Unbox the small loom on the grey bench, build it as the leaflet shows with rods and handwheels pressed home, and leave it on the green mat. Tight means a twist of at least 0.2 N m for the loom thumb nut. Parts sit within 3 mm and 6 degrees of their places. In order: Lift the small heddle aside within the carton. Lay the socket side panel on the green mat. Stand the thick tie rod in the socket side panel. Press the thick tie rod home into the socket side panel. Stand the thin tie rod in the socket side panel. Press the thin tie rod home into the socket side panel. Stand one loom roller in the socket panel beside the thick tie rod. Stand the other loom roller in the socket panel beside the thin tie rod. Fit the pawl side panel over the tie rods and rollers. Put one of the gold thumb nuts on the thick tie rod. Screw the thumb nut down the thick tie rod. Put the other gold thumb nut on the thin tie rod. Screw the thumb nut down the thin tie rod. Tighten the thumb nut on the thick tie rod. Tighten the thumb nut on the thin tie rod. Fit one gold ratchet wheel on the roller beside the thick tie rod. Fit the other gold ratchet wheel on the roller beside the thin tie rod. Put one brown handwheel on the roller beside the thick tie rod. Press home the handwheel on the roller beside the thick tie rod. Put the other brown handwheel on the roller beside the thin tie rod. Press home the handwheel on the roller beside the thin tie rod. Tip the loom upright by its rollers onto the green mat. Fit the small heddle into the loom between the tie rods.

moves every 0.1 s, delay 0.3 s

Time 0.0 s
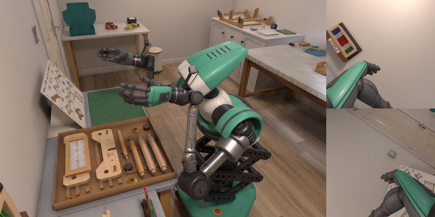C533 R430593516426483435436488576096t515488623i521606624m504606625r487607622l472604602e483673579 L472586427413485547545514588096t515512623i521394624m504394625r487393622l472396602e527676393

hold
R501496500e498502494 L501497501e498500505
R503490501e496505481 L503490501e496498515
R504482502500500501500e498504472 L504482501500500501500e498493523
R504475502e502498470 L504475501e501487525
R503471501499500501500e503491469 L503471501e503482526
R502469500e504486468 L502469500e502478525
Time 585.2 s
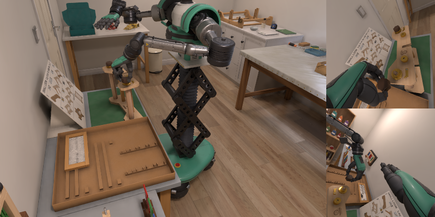C533 R433579543492589455482455413030t555604574i527644597m504654601r483645598l460624585e443577665 L452612499502600501590498456029t514476624i523430626m506434625r490458556l478458551e552573466

L499514506
L500510500
L501504499
hold
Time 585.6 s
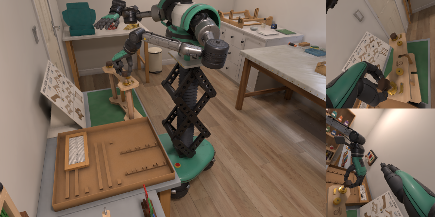C533 R433579543492589455482455413030t555604574i527644597m504654601r483645598l460624585e443577665 L451614508503600501590498456029t514476624i523430626m506434625r490458556l478458551e549575466

hold
L499501499
L498502498
L498504498
L499504499
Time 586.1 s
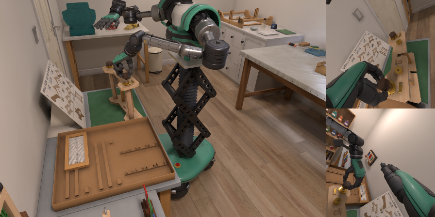C533 R433579543492589455482455413030t555604574i527644597m504654601r483645598l460624585e443577665 L451615507502600501590498456029t514476624i523430626m506434625r490458556l478458551e549575466

hold
hold
hold
hold
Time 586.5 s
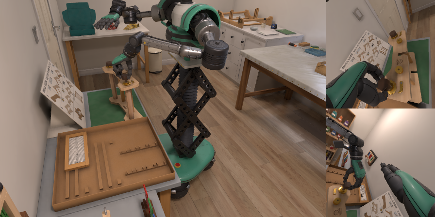C533 R433579543492589455482455413030t555604574i527644597m504654601r483645598l460624585e443577665 L450617507502600501590498456029t514476624i523430626m506434625r490458556l478458551e549576466

hold
L501500500
L501501501
L501502501
hold
L500502500
L500503500
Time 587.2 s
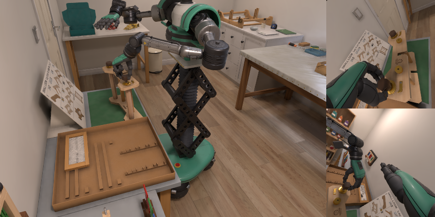C533 R433579543492589455482455413030t555604574i527644597m504654601r483645598l460624585e443577665 L451617507502600501590498456029t514476624i523430626m506434625r490458556l478458551e549576466

L500504500
L500503500
L500503500
L500503500
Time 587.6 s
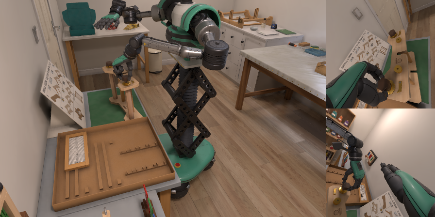C533 R433579543492589455482455413030t555604574i527644597m504654601r483645598l460624585e443577665 L451619507503600501590498456029t514476624i523430626m506434625r490458556l478458551e549576466

L500503500
L500503500
L500503500
L500503500
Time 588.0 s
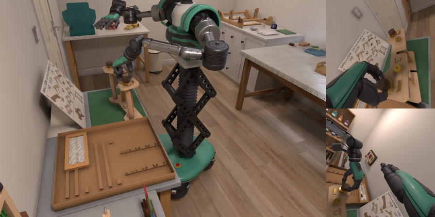C533 R433579543492589455482455413030t555604574i527644597m504654601r483645598l460624585e443577665 L451620507503600501590498456029t514476624i523430626m506434625r490458556l478458551e549576466

L500503500
L501504500t503486497i499509498m500505499r500499500
L500499500
L500499500
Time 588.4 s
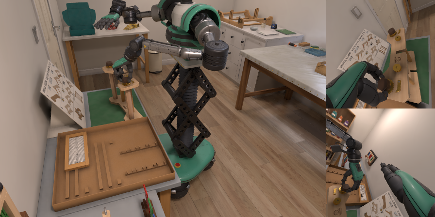C533 R433579543492589455482455413030t555604574i527644597m504654601r483645598l460624585e443577665 L451621507502600501590498456029t514476624i523431626m506434625r490458556l478458551e549576466

hold
hold
hold
hold
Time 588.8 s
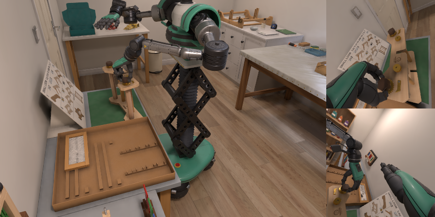C533 R433579543492589455482455413030t555604574i527644597m504654601r483645598l460624585e443577665 L451621507502600501590498456029t515476624i523431626m506434625r490457556l478458551e549576466

L501500500t501491498i499506498m500503499
Lt500498500i500501500m500501500
Lt500501500i500499500m500499500
Lt500501500i500498500m500498500
Lt500501500i500498500m500498500
Lt500502500i500497500m500497500
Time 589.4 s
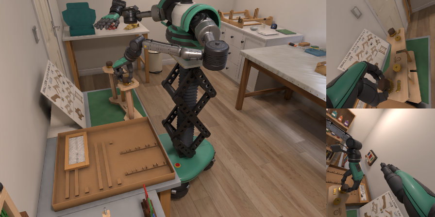C533 R433579543492589455482455413030t555604574i527644597m504654601r483645598l460624585e443577665 L451621507502600501590498456033t515478625i524429625m506433626r490457556l478458551e550576466

Lt500506500i500494500m500491500r500501502l500501501
Lt500504500i500496500m500492500r500500504l501503503
Lr500501504l501502505
Lr500503504l500501503
Lr500503504l500500502
Lr500501505l500500502
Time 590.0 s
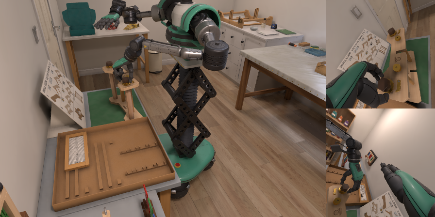C533 R433579543492589455482455413030t555604574i527644597m504654601r483645598l460624585e443577665 L451621507503600501590498456044t515483625i524423626m506424626r490457559l479461553e550576466

hold
Ll500500502
hold
R501498498 L500496500l501500502
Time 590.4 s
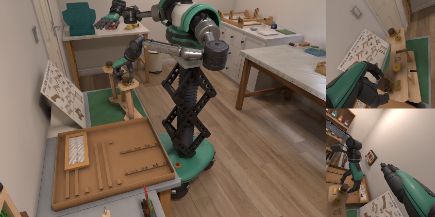C533 R433579543492589455482455413030t555604574i527644597m504654601r483645598l460624585e443577665 L451621507502600501590498456045t515483625i524423626m506423626r490460565l478461557e550576466

R504492490 L500486500
R509485481500499500500 L502474497499499502500
R514479470500498500500 L507465487499497507500
R517478461500497500500 L513463475499496512500
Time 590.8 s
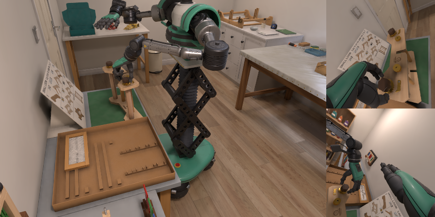C533 R434578542492589455481454413030t555604574i527644597m504654601r483645598l460624585e442577663 L451619507502600501590498456045t515483625i524423626m506423626r490460566l479461559e549576466

R520483454500497500500 L519468463499494516500
R522494453499497500500 L523476456500493517500
R520511456499497500500e501501461 L525484452500493518500
R516528464499497500500e503509471 L524490450499493519500e551470528
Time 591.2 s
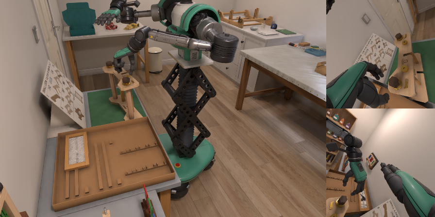C533 R440570527494589455484455412030t555604574i527644597m504654601r483645598l460624585e439572647 L454605498488599499591511461045t515483625i524423626m506423626r490460566l479461559e563564467

R510543475499497500500e504518484 L524495448499492519500
R507552484499497500500 L523501447500491516500
R505554488499497500500 L523508447504490509500
R505554488499497500500 L521513449509489502500
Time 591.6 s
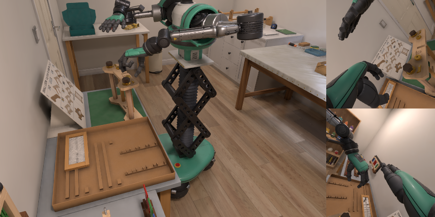C533 R447579512497589455488455412030t555604574i527644597m504654601r483645598l460624585e440575634 L464600477462593495589534470045t515483625i524423626m506423626r490460566l479461559e585551477

R505554488500497499500 L519518453511488497500
R505555488500497499500 L516519459511489495500
R505554489500497500500 L513516469508491496500
R505552490499497500500 L509511479505494497500
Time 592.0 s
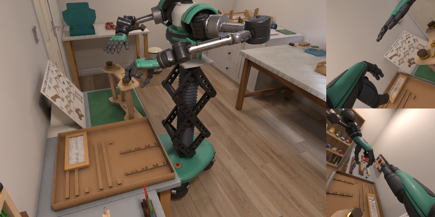C533 R449601506499589454492454412030t555604574i527644597m504654601r483645598l460624585e442586632 L473604457457590498590543488045t515483625i524423626m506423626r490460566l479461559e592556481

R504548492499497500500e508517494 L505506490
R503542494e507513495
R501532497500499500500
R500521499
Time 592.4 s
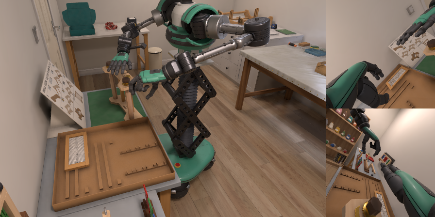C533 R451623502501589454495454411030t555604574i527644597m504654601r483645598l460624585e446595630 L477610447461592502592539499045t515483625i524423626m506423626r490460566l479461559e591557480

R500511501
hold
hold
hold
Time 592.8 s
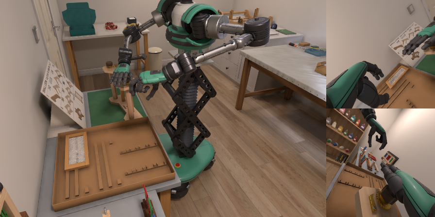C533 R451633501502589454496454411030t555604574i527644597m504654601r483645598l460624585e448598629 L477610447461592501592539499045t515483625i524423626m506423626r490460566l479461559e591557480

R500500500
R500502500
R500504500
R500505500
R500505500
R500505500
